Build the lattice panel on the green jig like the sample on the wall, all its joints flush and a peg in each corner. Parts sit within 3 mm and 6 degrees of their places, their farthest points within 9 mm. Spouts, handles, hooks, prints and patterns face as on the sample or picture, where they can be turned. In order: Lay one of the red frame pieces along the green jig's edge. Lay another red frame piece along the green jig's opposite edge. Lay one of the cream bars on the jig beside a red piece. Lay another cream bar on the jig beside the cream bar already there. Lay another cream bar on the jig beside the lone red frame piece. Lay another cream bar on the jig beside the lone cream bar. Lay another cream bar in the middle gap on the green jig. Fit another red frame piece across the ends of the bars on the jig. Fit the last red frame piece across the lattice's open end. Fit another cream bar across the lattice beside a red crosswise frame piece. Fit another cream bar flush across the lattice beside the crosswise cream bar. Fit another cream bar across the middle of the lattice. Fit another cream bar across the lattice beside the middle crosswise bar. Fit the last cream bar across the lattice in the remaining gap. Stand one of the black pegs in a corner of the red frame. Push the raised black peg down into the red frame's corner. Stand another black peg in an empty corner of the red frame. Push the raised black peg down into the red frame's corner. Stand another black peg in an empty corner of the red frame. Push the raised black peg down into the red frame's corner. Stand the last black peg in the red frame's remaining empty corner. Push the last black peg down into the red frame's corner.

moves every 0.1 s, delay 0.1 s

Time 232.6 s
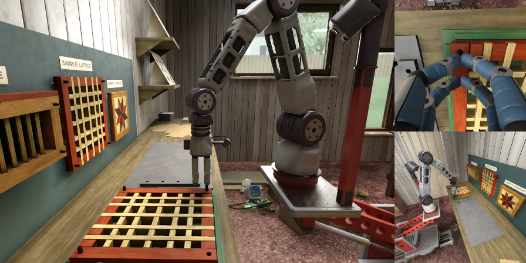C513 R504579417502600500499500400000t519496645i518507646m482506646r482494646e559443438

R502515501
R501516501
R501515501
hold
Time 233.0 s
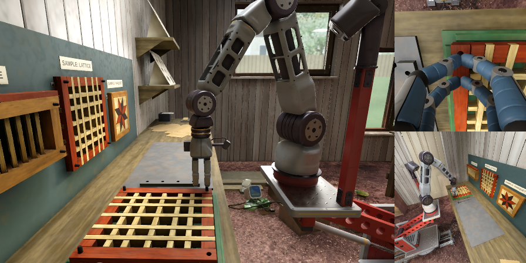C513 R504581418502600500499500400000t519496645i518507646m482506646r482494646e558443438

R501511500
hold
hold
R500511501
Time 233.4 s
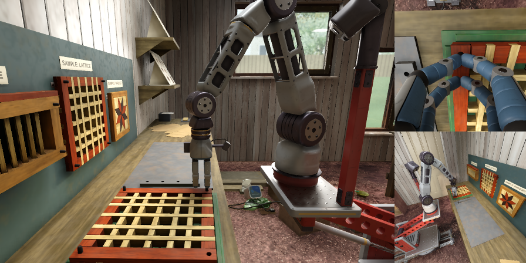C513 R504582418502600500499500400000t519496645i518508646m482506646r482494646e557444437

R500512501
R500514501
R500515500
R500515500
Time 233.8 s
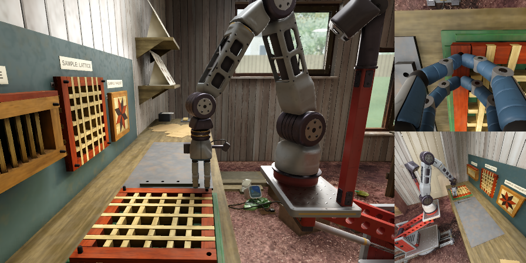C513 R504582418502600500499500400000t519497645i518508646m482506646r482494646e557444437

R500515501
R500515501
R500516501
hold
hold
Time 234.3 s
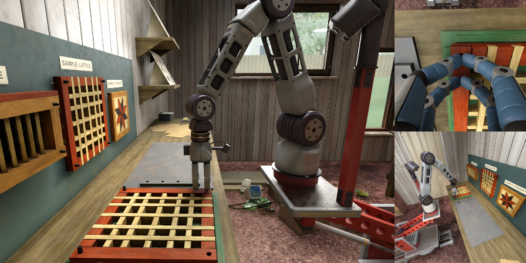C513 R504584418503600499500499400000t519497644i518509646m482506646r482494646e555445437

R500506500t500502500i500491498m500494498r500506498
R500497500t500501500i500497499m500498499r500502499
R501489501t500500499i500501500m500501500r500499500
R501484502t500500499
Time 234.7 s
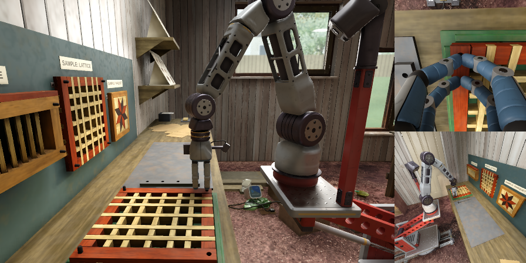C513 R504582418502600500499500400000t519497645i518508647m482507646r482494646e556444437

R499487506t500494501i500504500m500504500r500495500
R496495513t500490502i500507500m500508500r500492500
R494499526t500489502m500508501r500492501
R492500537i500504500m500506500
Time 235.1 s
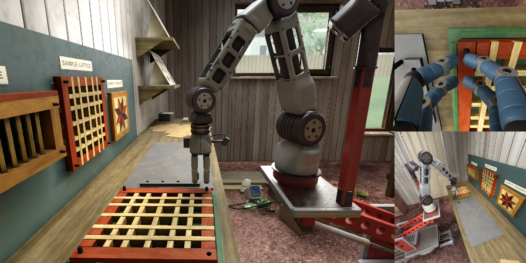C513 R503578421501600500499500400009t519489646i518514647m482512646r482488646e560442439

R489500548m500503500r500497500
R488500553
R489500552
R490500544
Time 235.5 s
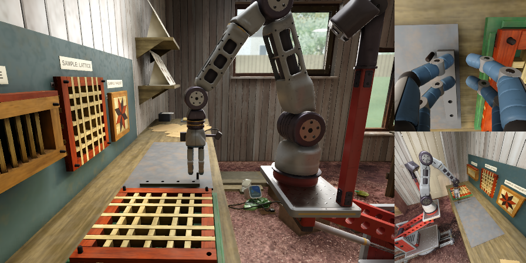C513 R499578441501600499499499400016t519484647i518516647m482516646r482484646e559442446

R493500532
R495501520
R498509509
R499517503
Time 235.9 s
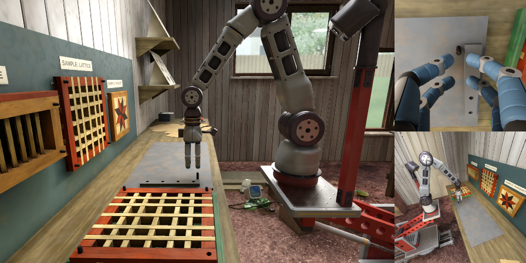C513 R497579452501600499499499400016t519484647i518516647m482516646r482484646e557443451

R500515500
hold
hold
hold
R500505499
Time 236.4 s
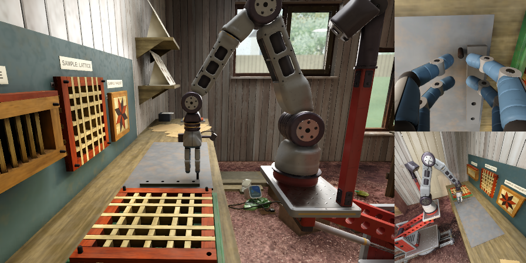C513 R497583453501600499499499400016t519484647i518516647m482516646r482484646e553444452

R501510498
R501514498
R501513500
R500509500
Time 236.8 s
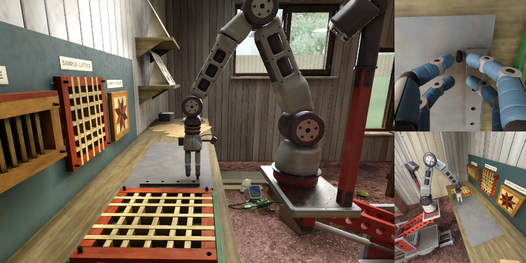C513 R497587452501600500499500400016t519484647i518516647m482516646r482484646e550446451

hold
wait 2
Rt500502500i500498500m500499500r500501500
Rt500505500i500495500m500495500r500504500
hold
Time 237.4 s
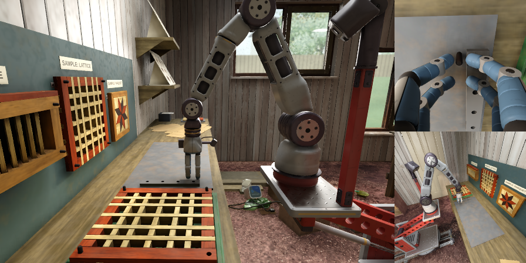C513 R497589452501600499499500400014t519485647i518515647m482516646r482484646e549446451

Rt500505500i500495500m500495500r500505500
Rt500505500i500495500m500495500r500505500
Rt499500500i500499500m500495500r500505500
Rm500495500r500505500
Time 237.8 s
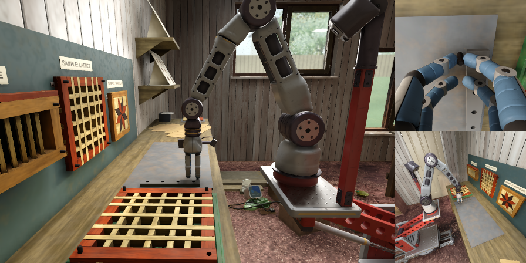C513 R497589452501600499499500400006t519490647i518512648m482510647r482490647e549446451

Rt500499499m500495500r500505500
Rt500504499i500495498m500498499r500502499
Rt500508497i500490496m500494496r500506496
Rt500506498i500492497m500495497r500505497
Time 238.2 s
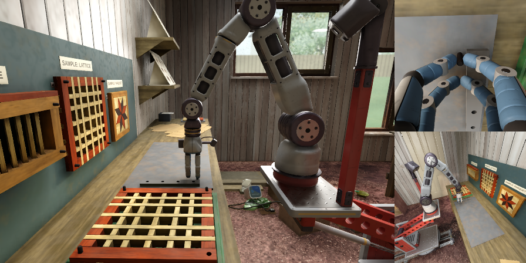C513 R497589452501600499499500400006t518489647i518511647m482507647r482493647e549446451

Ri500492497
Rt500505498
R500499500m500495498
R499498500i500491497r500505498
R499495500t500506498
R500492499m500494498
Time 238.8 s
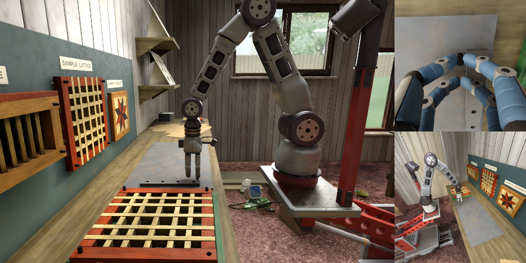C513 R497588452501600499499500400005t518490647i518511647m482506646r482493646e549446451

R501484495r500506498
R501477488i500490496m500494497
R502473476
R503474464t500507497m500493497r500507497
